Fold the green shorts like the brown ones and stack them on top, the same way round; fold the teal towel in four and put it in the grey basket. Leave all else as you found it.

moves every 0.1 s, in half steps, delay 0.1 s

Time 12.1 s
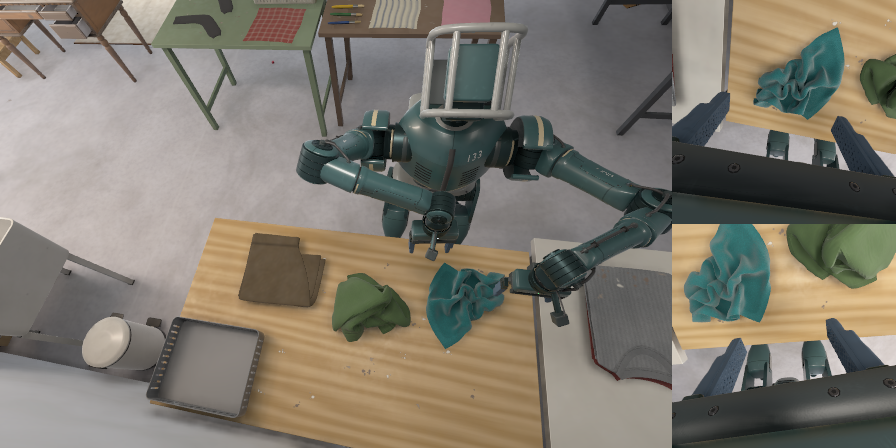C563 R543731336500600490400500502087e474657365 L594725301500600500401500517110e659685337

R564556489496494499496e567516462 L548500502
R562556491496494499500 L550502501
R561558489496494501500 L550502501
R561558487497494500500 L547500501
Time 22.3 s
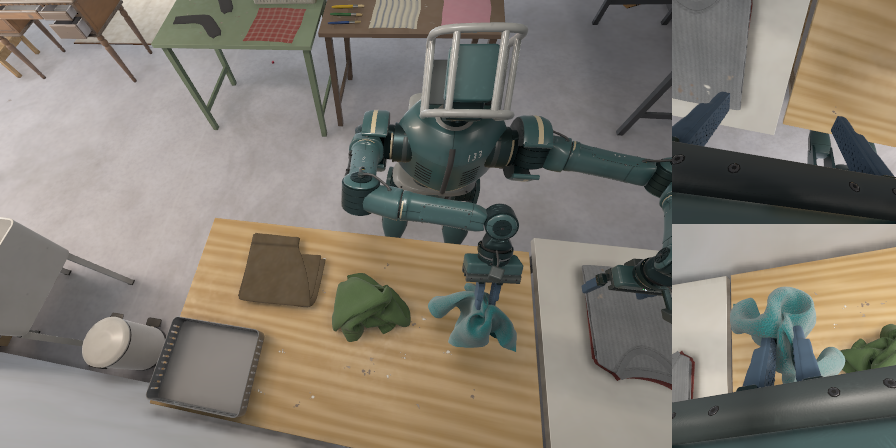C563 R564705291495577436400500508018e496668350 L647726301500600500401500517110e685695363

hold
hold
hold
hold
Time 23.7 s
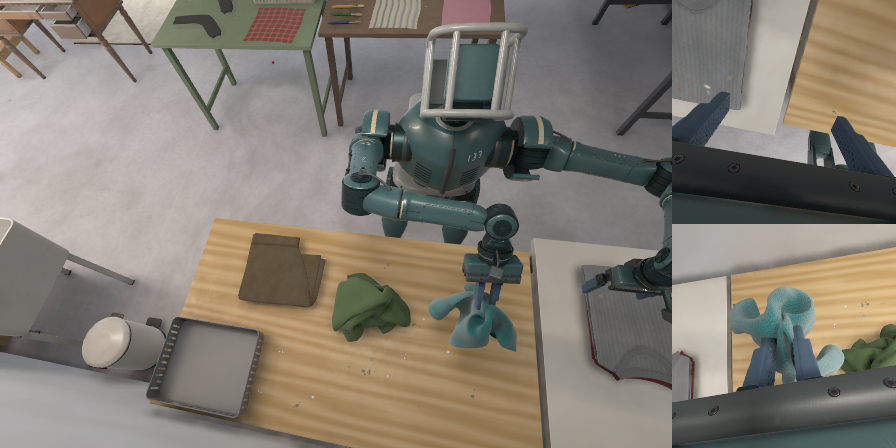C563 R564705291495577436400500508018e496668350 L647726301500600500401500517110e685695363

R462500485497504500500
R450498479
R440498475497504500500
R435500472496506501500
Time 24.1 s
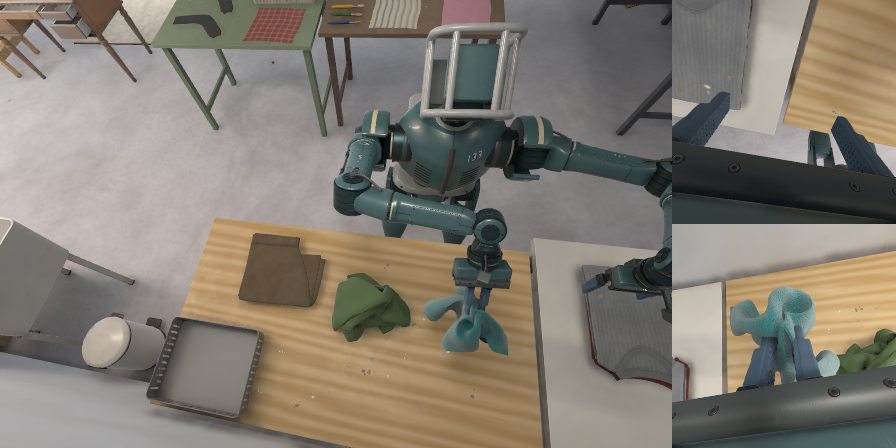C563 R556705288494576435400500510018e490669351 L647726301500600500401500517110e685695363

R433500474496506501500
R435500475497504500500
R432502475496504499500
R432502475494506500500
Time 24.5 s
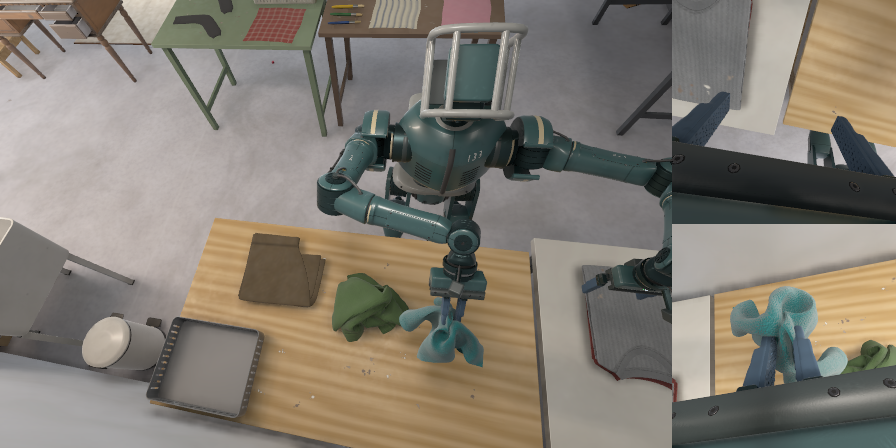C563 R542705282491574433401500512018e480671353 L647726301500600500401500517110e685695363

R433500477496506501500
R433500480496506501500
R432502481496506501500
R431502482496506501500
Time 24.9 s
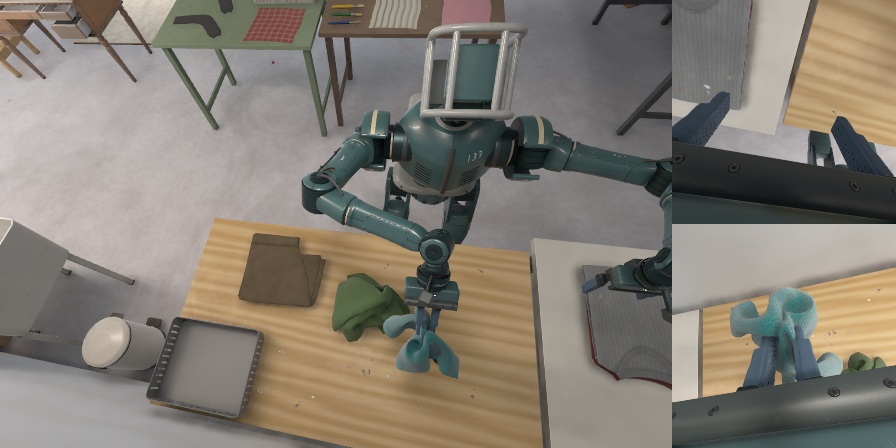C563 R527705277489572431401500516018e470673356 L647726301500600500401500517110e685695363

R429502484496506499500
R431502485496504499500
R429502487496504501500
R428502491496506501500
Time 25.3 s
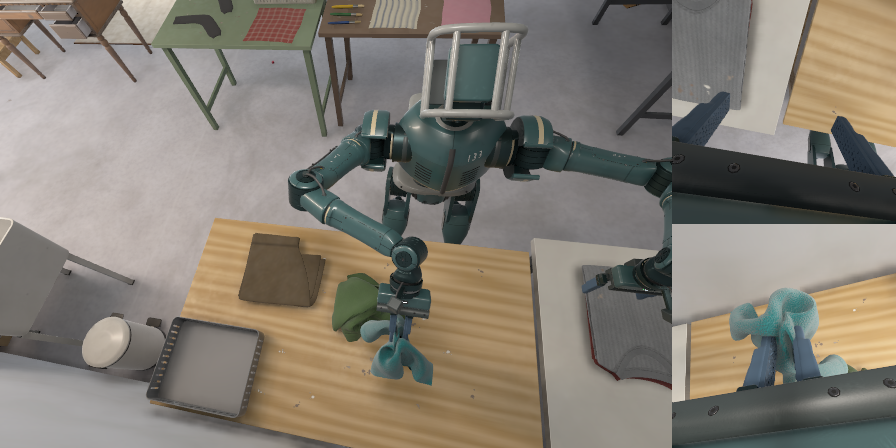C563 R511706273487570430402500518018e461676360 L647726301500600500401500517110e685695363

R431502494494506500500
R428502497494506500500
R429506501497506500500
R431510502499506501500
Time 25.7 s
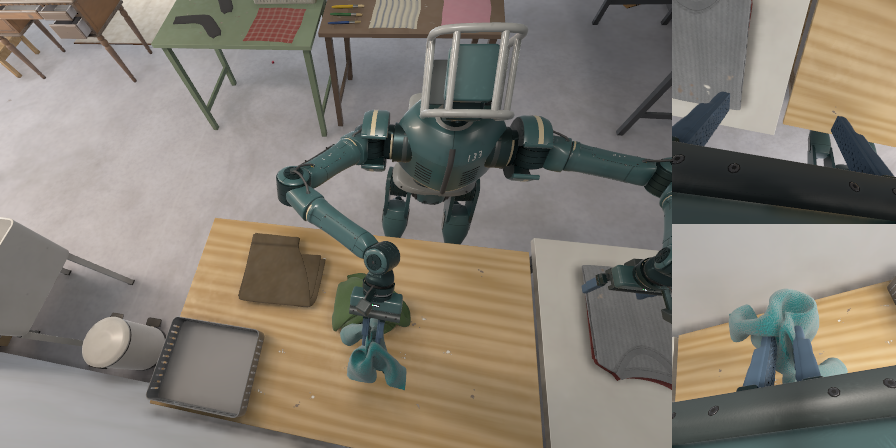C563 R495707272484567428402500521018e453679366 L647726301500600500401500517110e685695363

R432514504499506501500
R432518506
R432522506500504500500
R435524506499506499500
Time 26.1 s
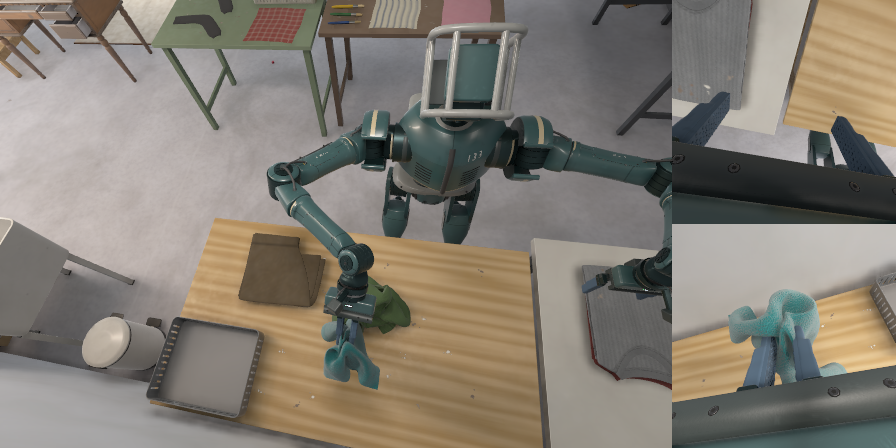C563 R482709272482566428403500524018e445683372 L647726301500600500401500517110e685695363

R435526506497506500500
R435530506499506501500
R436532508e479516527
R439534508500504500500e481512529
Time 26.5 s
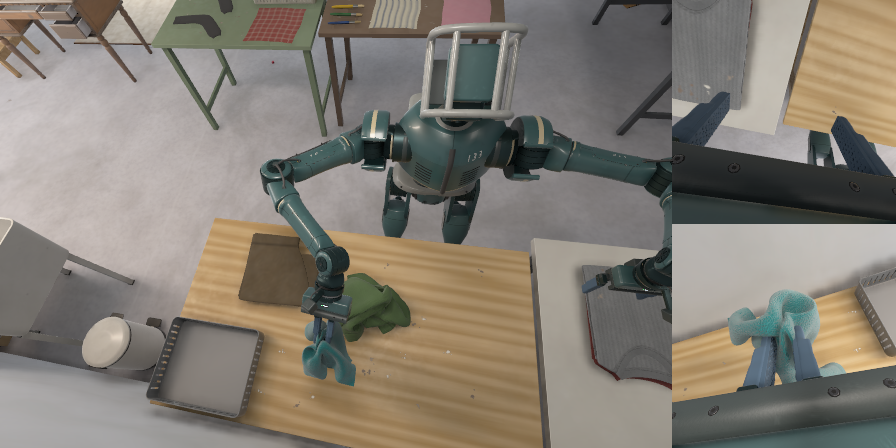C563 R465716274479566428404500528018e439688379 L647726302500600500401500517110e685695363

R441536506497506500500
R442538505
R445544505500506500500
R449546503500506500500
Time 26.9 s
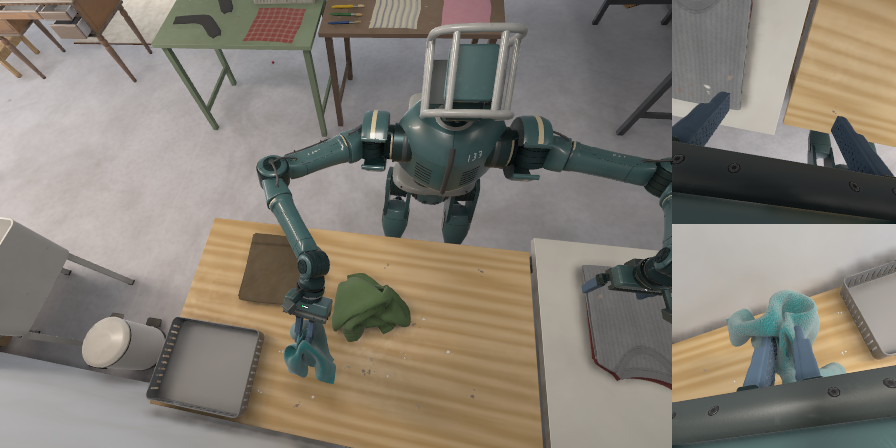C563 R452724275477565428405500530018e435692385 L647726302500600500401500517110e685695363

R455554501499506501500
R462558496497506500500
R470562493497506500500
R477564489
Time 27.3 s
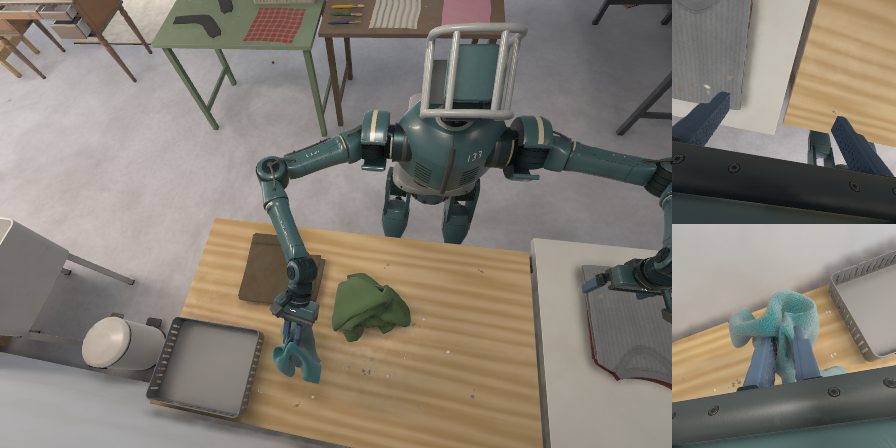C563 R442736275474565428406500533018e433697387 L647726302500600500401500517110e685695363

R483564486497502500500
R487566485497502500500
R488566483497504500500
R487566482499504501500
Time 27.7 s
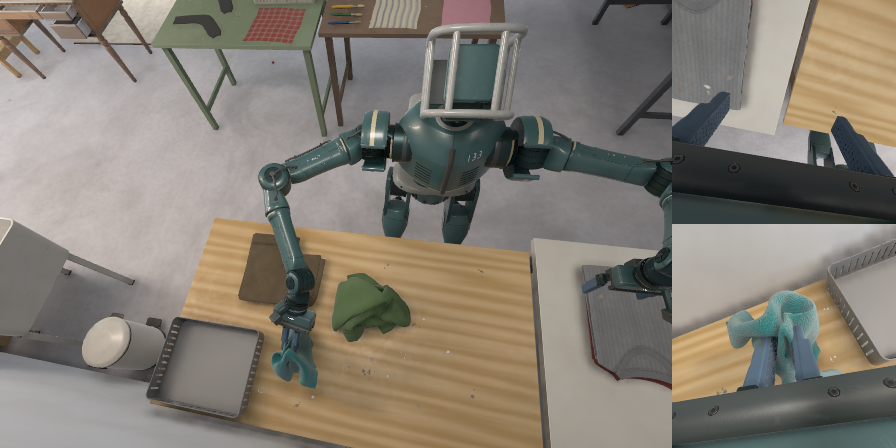C563 R438748273473563428406500535018e434702385 L647726301500600500401500517110e685695363

R488566480499504501500
R488564477
R490562476496502501500e519526469
R490562473
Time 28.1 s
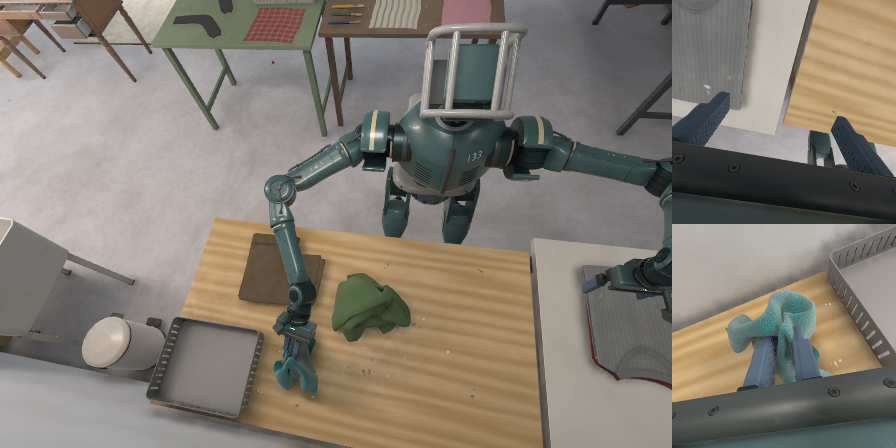C563 R435765268471563427407500537018e437709379 L647726302500600500401501517110e685695363

R491560469496502501500
R491560466
R490558465496502501500
R490556462
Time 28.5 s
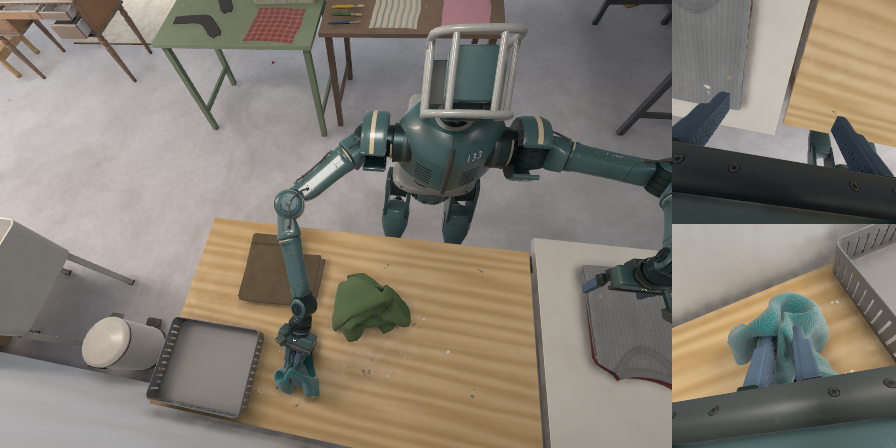C563 R433779261470560426407500537018e443716371 L647726302500600500401501517110e685695363

R491550460496502501500
R493544465
R493534473
R496524479
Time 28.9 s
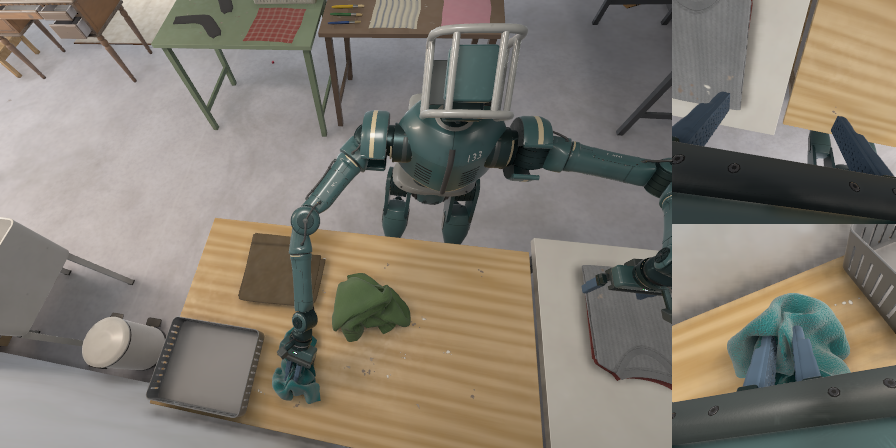C563 R431790253470558425407500537018e454725362 L647726301500600500401501517110e685695363

hold
R499502496499500501500
hold
hold
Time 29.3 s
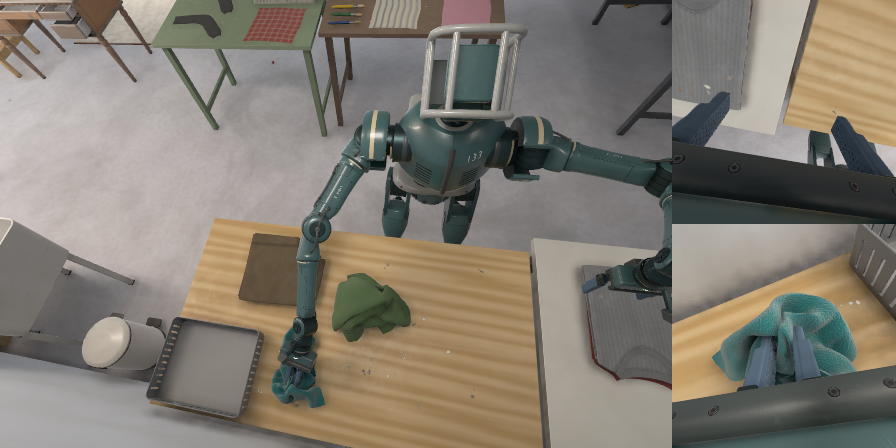C563 R430793250470558424407500537018e460728358 L647726301500600500401500517110e685695363

R500500500499502499540
R500500500500500500540
R499500499500500500532
hold
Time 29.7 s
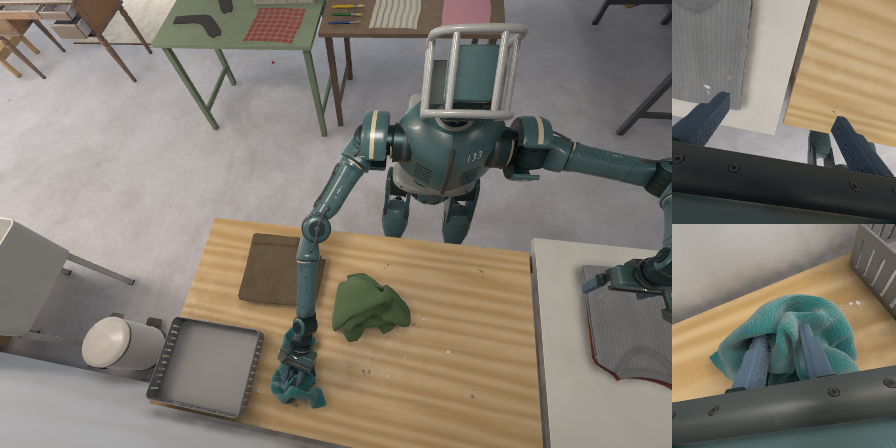C563 R430793250470558424407500537037e460728358 L647726302500600500401500517110e685695363

hold
hold
hold
R501492504503500500500
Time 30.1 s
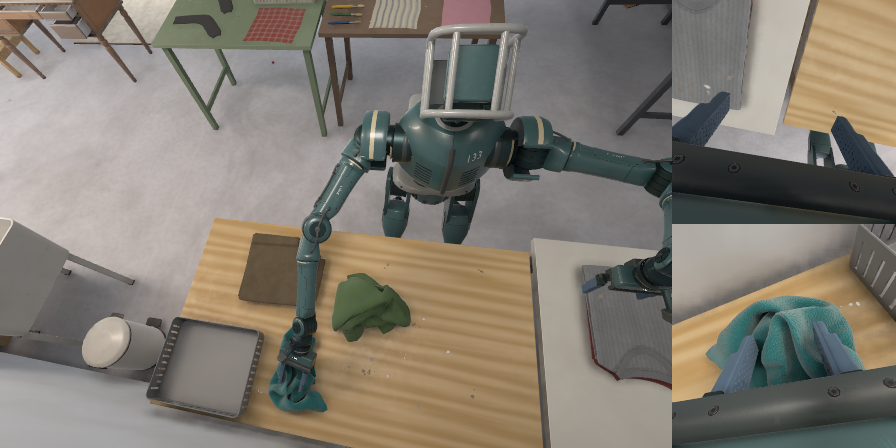C563 R430793250470557424407500537060e460728358 L647726302500600500401500517110e685695363

R504480510506498497505
R503462517508498497500
R507450524511498497509
R513440532514498494500
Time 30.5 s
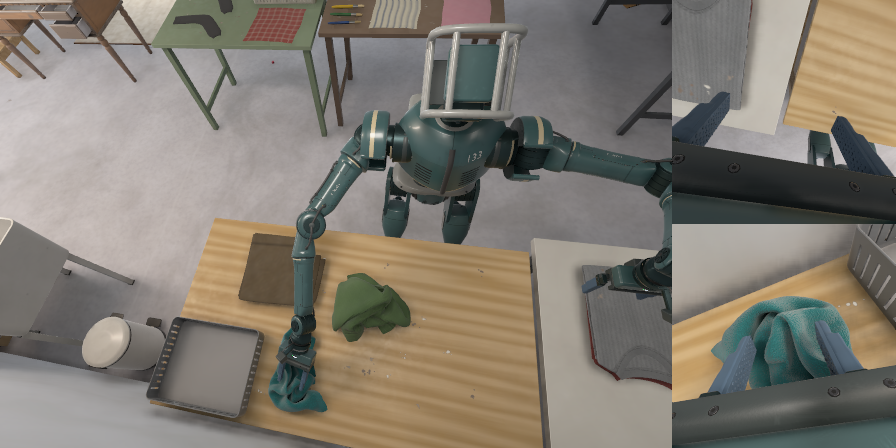C563 R431789252471561426407500536065e455723360 L647726301500600500401500517110e685695363

R520434539517496491500
R523434545521496493500
R527438549525496491504
R535442553528496491500
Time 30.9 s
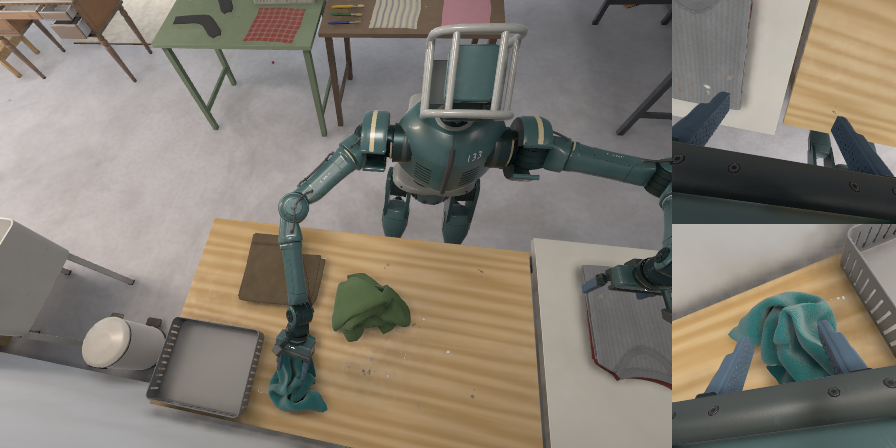C563 R434776259475569432406500534070e445710367 L647726302500600500401500517110e685695363

R540446556528496491500
R542450558528496491500
R544452557527496493504
R549456559527496493500
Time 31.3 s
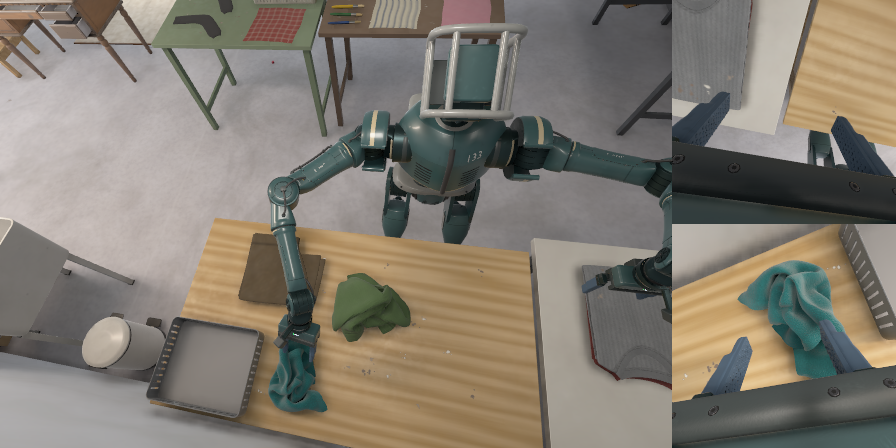C563 R443763273483584449405500531074e441700373 L647726302500600500401500517110e685695363

R553460560528496491500
R554464562530494490500
R557468562530494490500e503472503
R557474562531496491500
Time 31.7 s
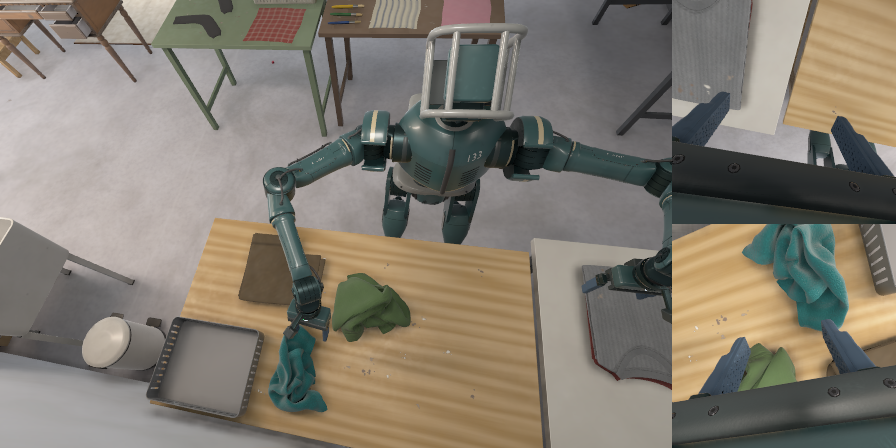C563 R455754286490594466404500527078e439695377 L647726302500600500401500517110e685695363

R557480559532494493503
R556484555532494493500
R557484553531494494500
R556486549531494494500
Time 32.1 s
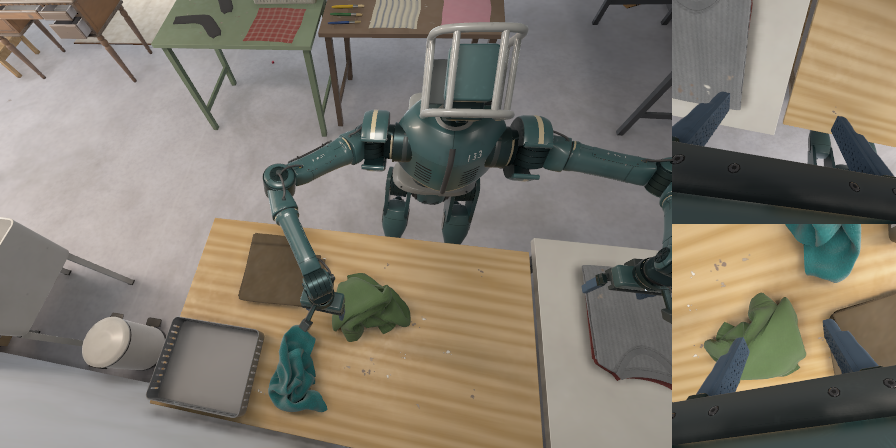C563 R466749298497599486403500523081e441690375 L647726302500600500401501517110e685695363

R551490545528494494500
R543494536524496495500
R531498528517496497500
R520500517510498498500
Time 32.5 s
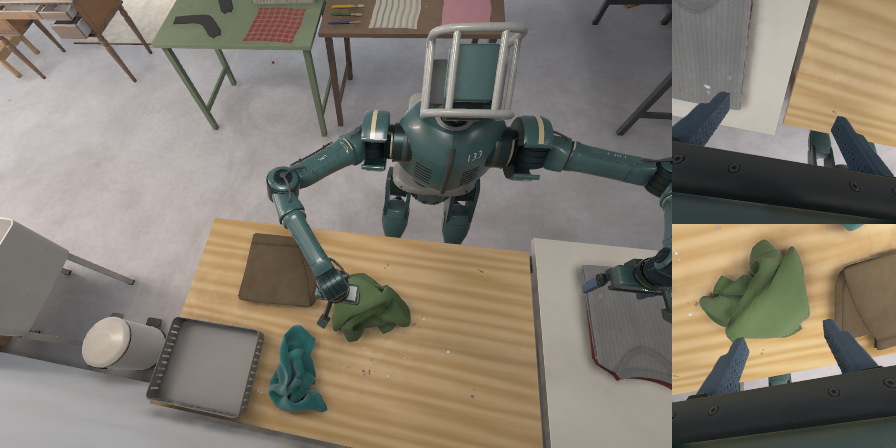C563 R478746309501600509402500518081e444689371 L647726301500600500401501517110e685695363

R509500506504500499500
hold
hold
R499500501
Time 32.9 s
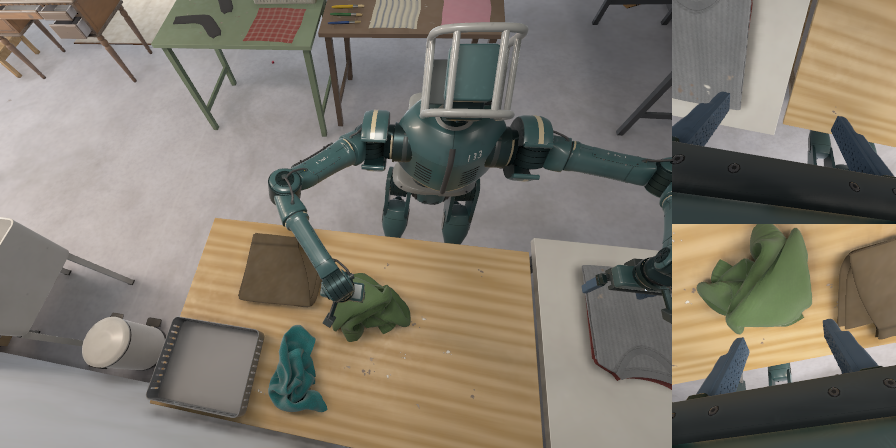C563 R481746311502599514402500517081e445689370 L647726301500600500401500517110e685695363

R496498504496504499500 L492500500501502501500
R492496509493510496500 L477502500500504503496
R487492513489516494500 L463504500497506503500
R485488519486520495503e469496546 L455504501496508501493
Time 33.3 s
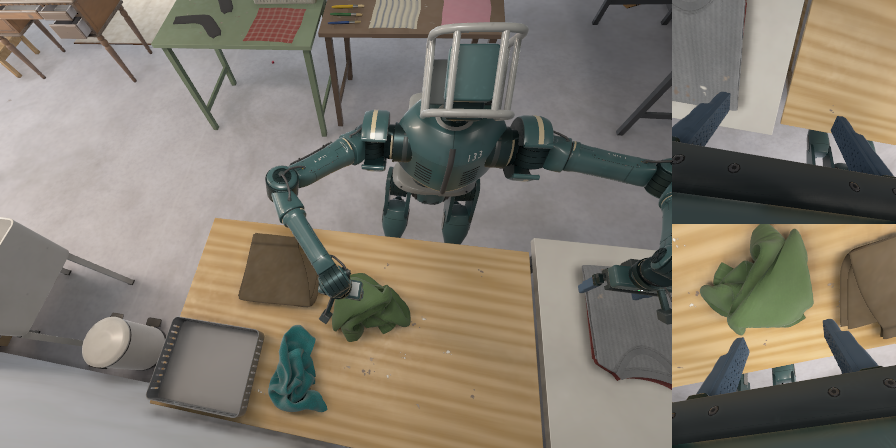C563 R480746312505599510403503522081e443689373 L644727302499600500402499519106e684695362

R482486521484522493500e467498554 L448506499496508504500
R479486521482524490500e464504563 L443508501496508504497
R478486523482526490500 L441508501496510504500
R478486523482526490500 L441510501496510504496
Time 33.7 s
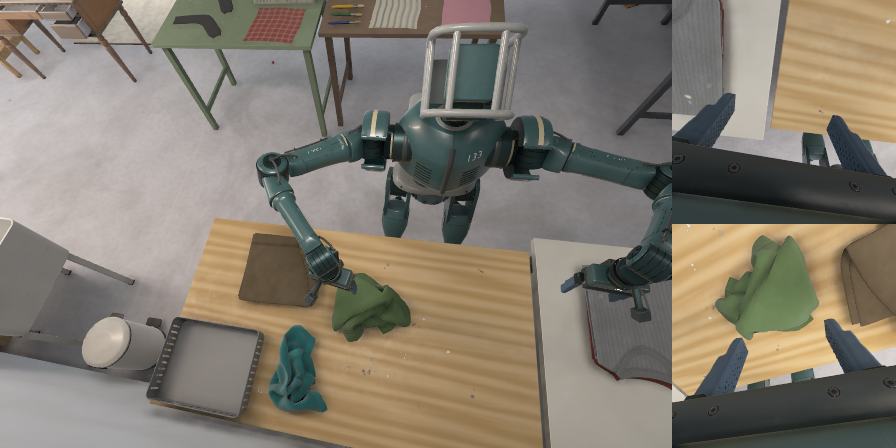C563 R476743317511599495408512538084e436689385 L632728302497600497403498525100e682694359

R479486521482526490500 L442512499496510504500
R480486520483526492503 L443512498496510504497
R482484519482526493500 L442514499496510504500
R482484519480526492500 L442514499496510504496
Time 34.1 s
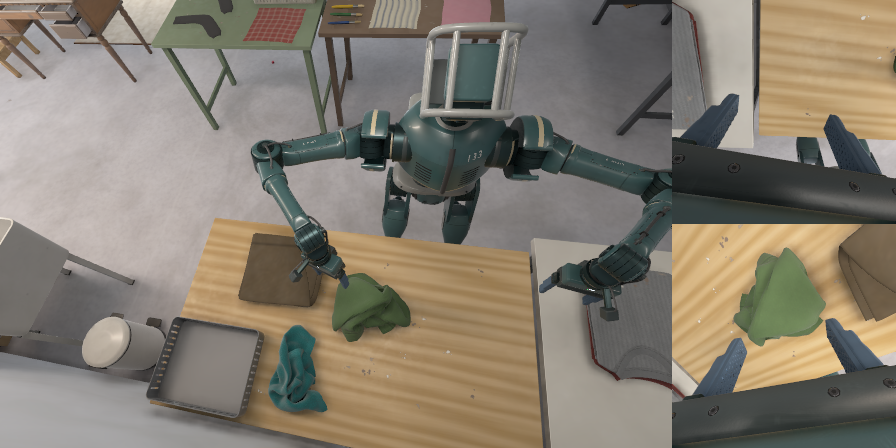C563 R471739322515597479419524553087e430693399 L619731302493600494406495533093e679693354

R483486517482526490500 L441516498496510504500
R485486516482526490500 L442516496494510506497e480496478
R486486514483526492500 L445516496496510507500e479492479
R489486514483526492503 L445516499497510506496
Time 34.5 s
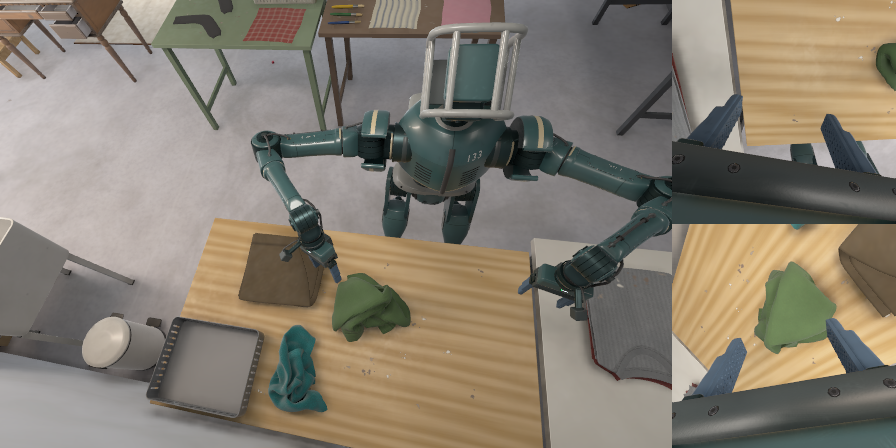C563 R467736325515591462433538564087e427698413 L606734301489599491409493540086e674693349

R493486513480526492500 L443518498496512504500
R494486511482526490500 L443520498496512504497
R497486511487524487500 L443520498496510504500
R503488511493520482500 L445520496494510506496
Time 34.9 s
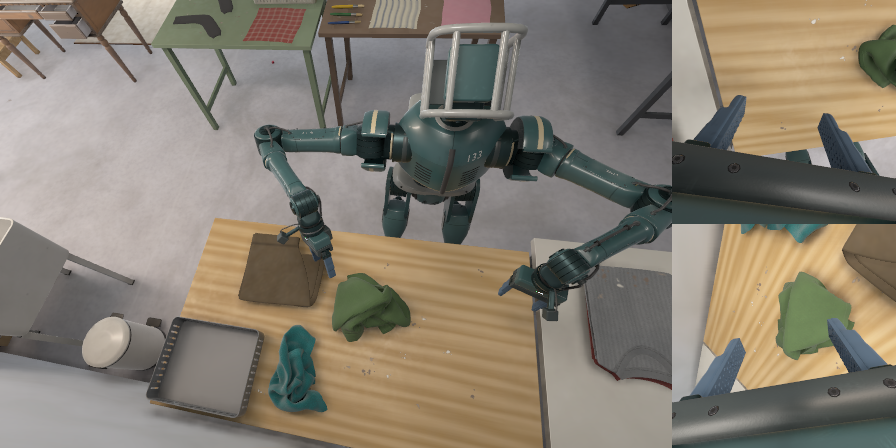C563 R465733328512584447450552569090e427703423 L593739301485598490413491548079e669693343

R504490513498516476500 L445522496494510506500
R507490513501514470500 L445522496496510504496
R507488513502514469500 L443522495496510504500
R506488511504514470500 L443522495494512506500
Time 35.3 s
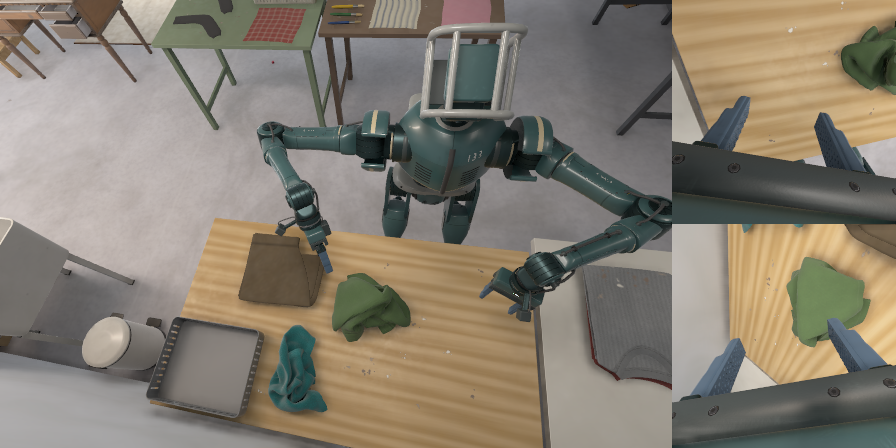C563 R467731331521580443470560574090e427706429 L581743301480597488417490555071e662694337

R506488511504514470500 L445524496496510504500e464504476
R506490511502514469500 L448524496497508503496e462504476
R504490513502514469500 L449524495499508504500e464506479
R506490511504514470500 L448528496499508504500
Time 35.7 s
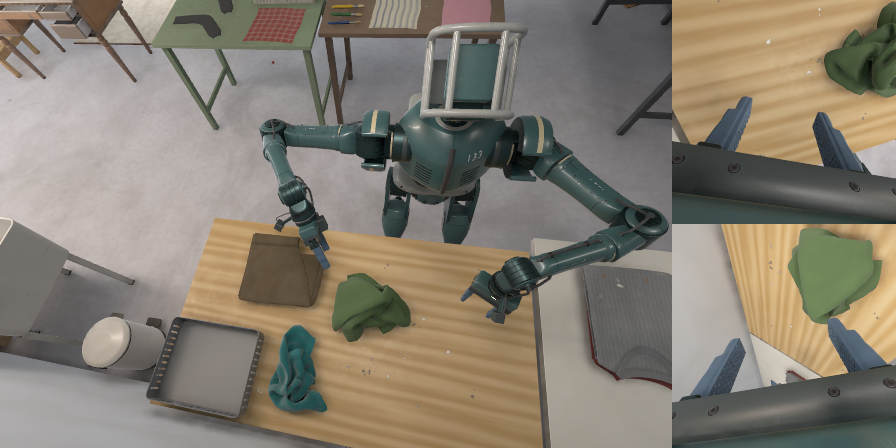C563 R468728334533574442493563577090e428708434 L569749300476596487422489561067e654696332

R506488511504512470500 L449530495499506504500
R506488511502512469500e507520524 L449530495500506503496
R506488511502514469500e509522520 L452532495499506501500
R506488508504514470500 L452532495497506503500
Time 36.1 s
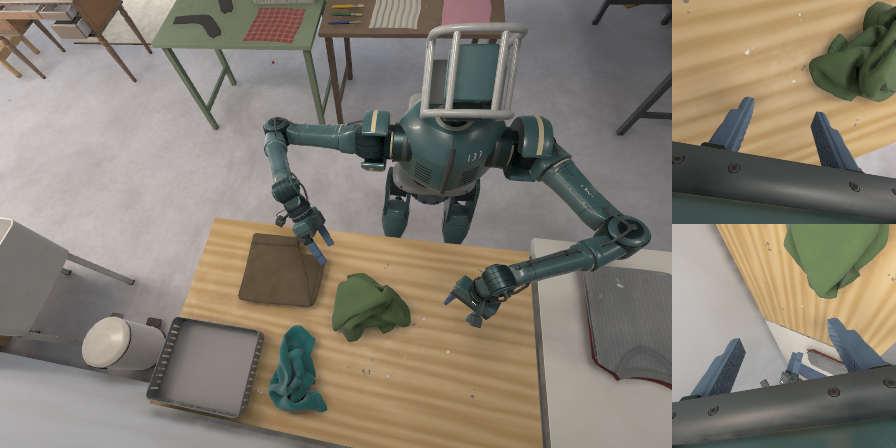C563 R469725336544567440515561578090e430712439 L557755299473596488425487565063e645699328

R506488508504514470500 L452534495499506504500
R504488510502514469500 L453536493500508503497
R504488510502514469500 L453536493500508503500
R503488508504514470500 L455536495499506504500
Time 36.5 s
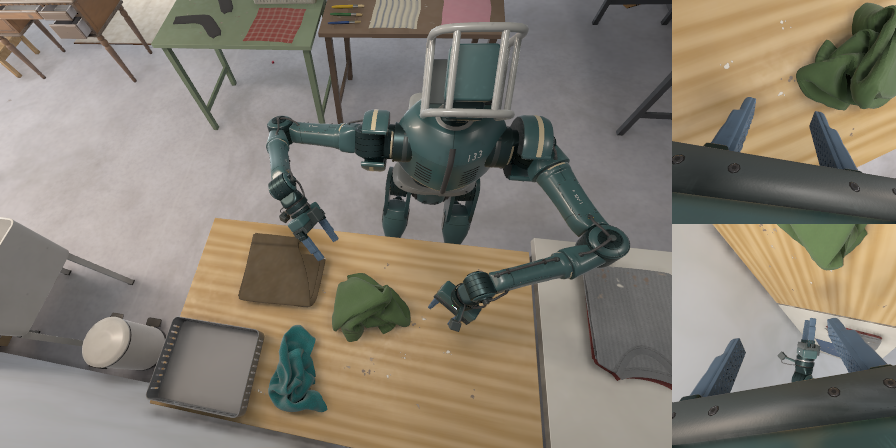C563 R470723338552557436537553576090e432716444 L547763298471595489429486569060e636703324

R504488507503514472500 L456538493497506503500
R504490507501512470500 L457540492497506503496
R503490506502512469500 L456538493499506504500
R501488504504514470500 L458540495500506503500
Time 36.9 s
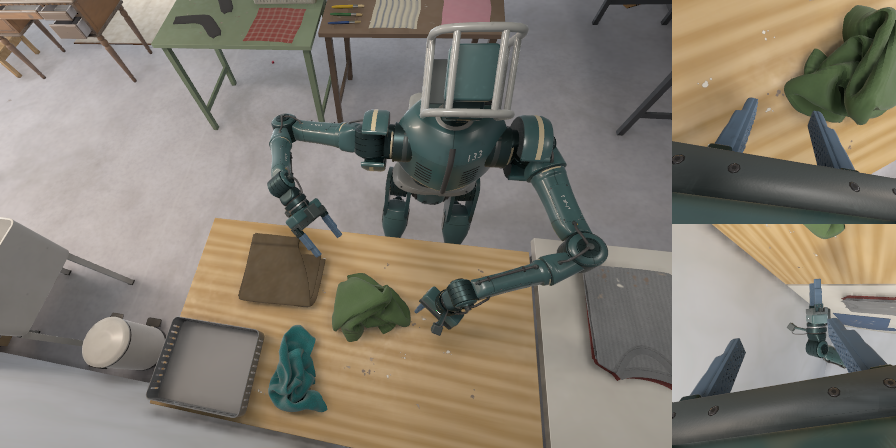C563 R471720340557545431556541573090e434719449 L537772297468594490433485573056e627709323

R503488506504514470500e513520518 L459540493500506503500e459520496
R501488504502514469500e513520518 L457540492497506503496
R500490503502514469500e514518520 L459540493497506503500
R501490504504514470500 L462542493499506504500
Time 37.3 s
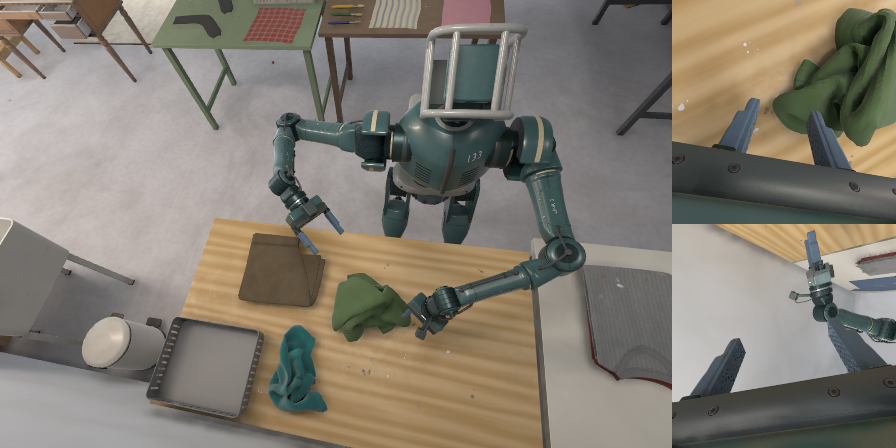C563 R471718341558533426571524566090e437722453 L527781296466593491437484576052e618714322

R501490504503512472500 L465540493500506503500
R501492501501510476500 L467534493499506501500
R500494500501508482500 L474526495499504501500
R500496500501506487500 L484520496499502501500
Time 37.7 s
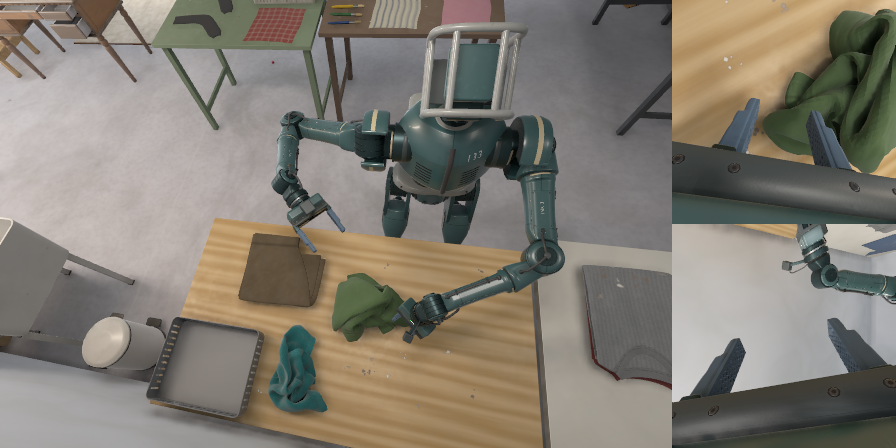C563 R471716342557523421580508560090e440725457 L520789294464593492441484579052e610720324

R500498500501504493500 L491510497
hold
hold
hold
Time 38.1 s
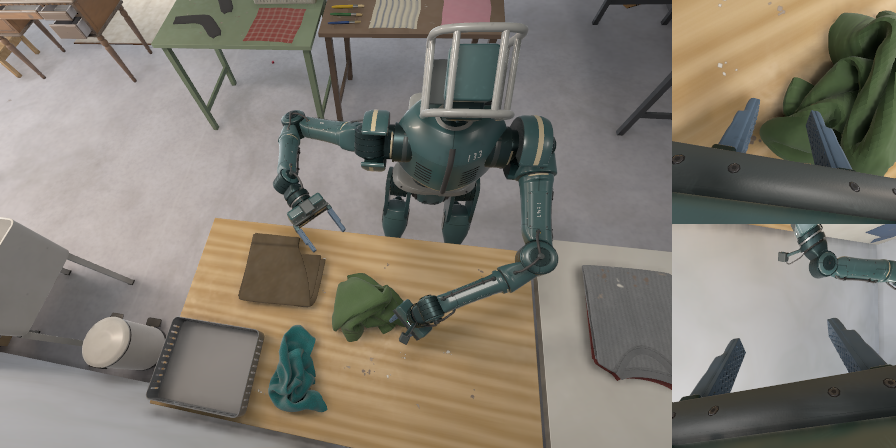C563 R471715342556521420581503558090e441725458 L518791294463593492441484579052e607722324

hold
hold
L501498501
hold
L500500500
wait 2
L499504496500502500500
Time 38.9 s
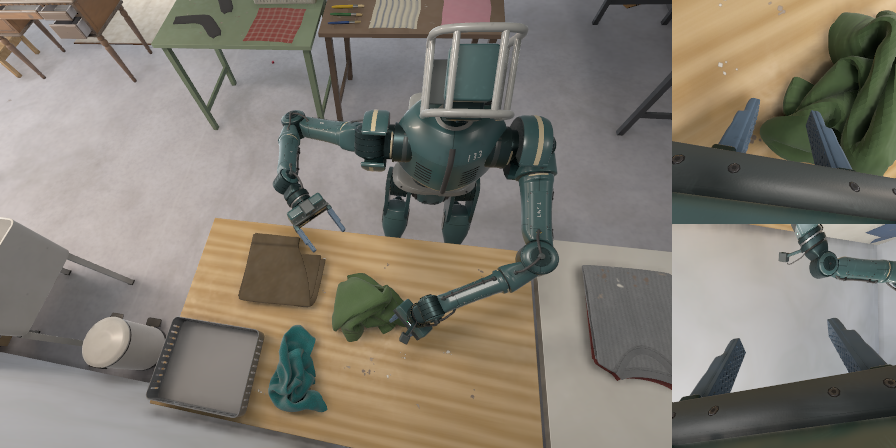C563 R471715342556521420581503558090e440725458 L518791294463593492441484579052e607722324

L497508492
L494512486499502499500
L494516483494502497500
L493520482494504497500
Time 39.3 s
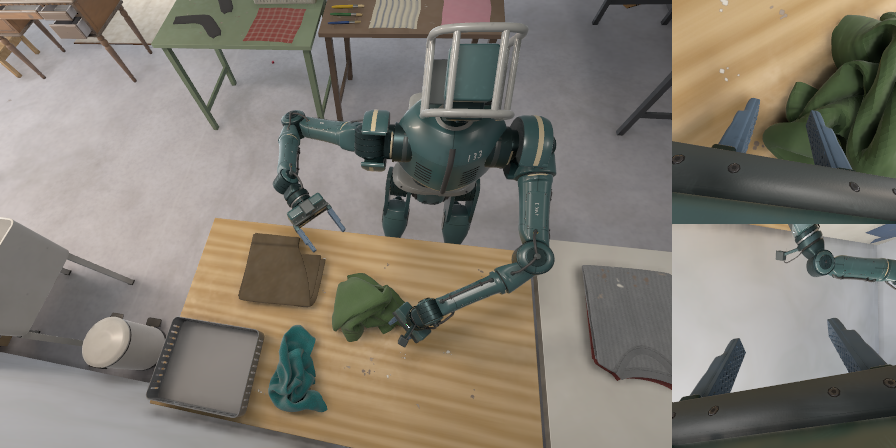C563 R471715342556521420581503558090e440725458 L517793292464593491442485580052e605723325

L493526482496506496500
L491530486494504494500
L491532494493504496500
L493530501
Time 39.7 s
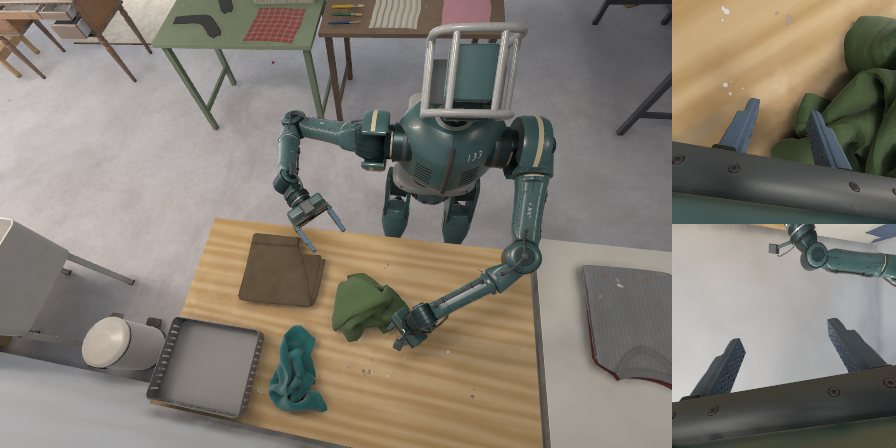C563 R471715342556521420581503558090e440725458 L515799289467594489445490583052e599726327

L493528507
L490518516
L488508521
L489502517
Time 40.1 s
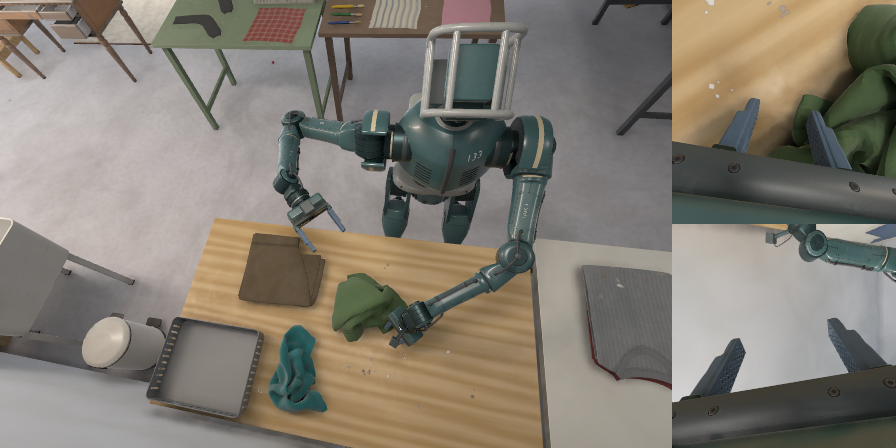C563 R471715342556521420581503558090e440725458 L514804291467594488445491583052e597729328

L492500511
L496500507
hold
hold
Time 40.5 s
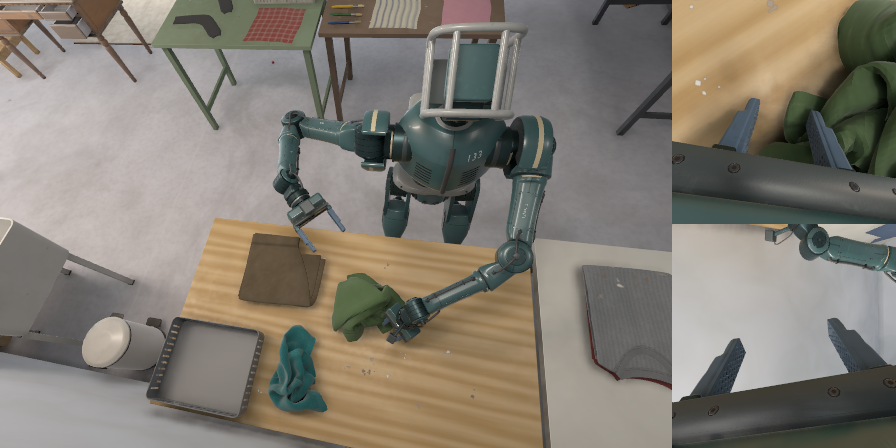C563 R471715342556521420581503558090e440725458 L512804293467594488445491583052e596729328

hold
L500502500
L500506500
L499508501e494498500
L499510501
L500510500
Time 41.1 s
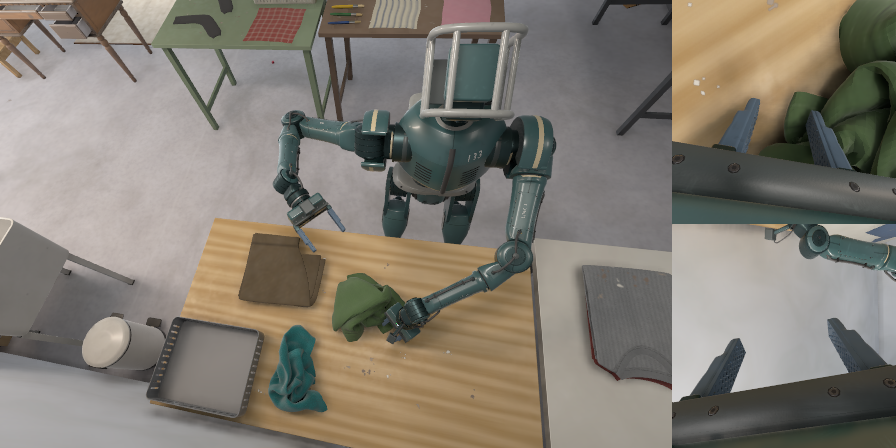C563 R471715342556521420581503558090e440725458 L512805293467593488445491583052e596729329

L500510500
L500508500
L500508500
L500510500
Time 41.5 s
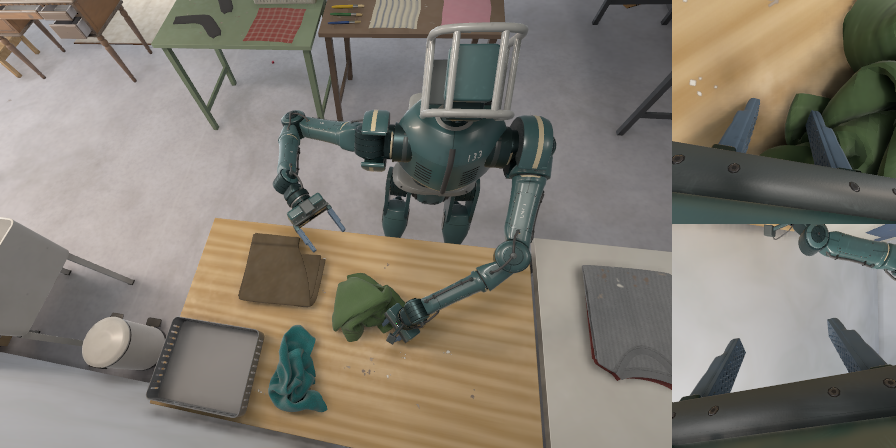C563 R471715342556521420581503558090e440725458 L512807293467594488445491583052e595730329

L500510500
L500500500
hold
hold
